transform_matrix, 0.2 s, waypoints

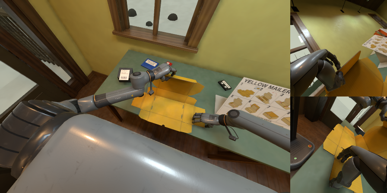R 410 -271 18, 2 1 -100, 9 100 1, 69, tips 17 4 124, 28 90 125, 6 88 125, -16 90 121. L 548 21 252, 55 -50 -67, -50 45 -74, 0, tips 22 -31 109, 24 -51 110, 6 -45 63, -14 -43 56. Base. Head 21 60. Camera 112 24 696, 46 18 -87, 36 -93 0
right matrix: -0.996 0.086 0.022 0.410 0.086 0.996 0.006 -0.271 -0.022 0.008 -1.000 0.018; gripper: 0.069; thumb: 0.017 0.004 0.124; index: 0.028 0.090 0.125; middle: 0.006 0.088 0.125; ring: -0.016 0.090 0.121
left matrix: -0.671 -0.495 0.551 0.548 -0.741 0.449 -0.499 0.021 0.000 -0.744 -0.668 0.252; gripper: 0.000; thumb: 0.022 -0.031 0.109; index: 0.024 -0.051 0.110; middle: 0.006 -0.045 0.063; ring: -0.014 -0.043 0.056
base: 0.000 0.000 0.000
head: 0.368 1.050

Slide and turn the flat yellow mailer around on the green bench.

right matrix: -0.996 0.084 0.013 0.395 0.084 0.996 -0.004 -0.277 -0.014 -0.003 -1.000 0.014; index: 0.027 0.090 0.125; middle: 0.006 0.089 0.125
left matrix: -0.811 -0.337 0.478 0.480 -0.585 0.472 -0.659 0.016 -0.004 -0.815 -0.580 0.241; thumb: 0.019 -0.052 0.099; index: 0.023 -0.031 0.092; ring: -0.013 -0.043 0.056
